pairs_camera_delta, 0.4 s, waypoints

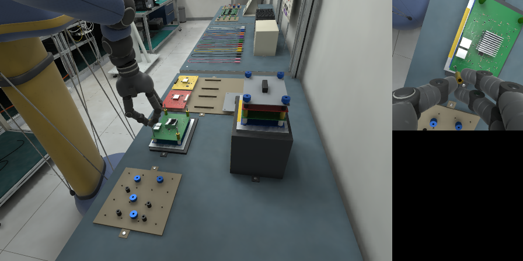R -163 -37 736, 17 74 65, 98 -20 -3, 0, tips 0 -11 176, 15 14 178, -15 6 176. Base. Camera 538, -7 -78 -62

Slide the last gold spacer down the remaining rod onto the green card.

position x=+0 y=+3 z=+2 thumb thumb_x=+0 thumb_y=+5 thumb_z=-2 index index_x=+0 index_y=-10 index_z=-4 middle middle_x=+0 middle_y=+0 middle_z=+0 | base forward=+0 left=+0 turn_left=+0.0
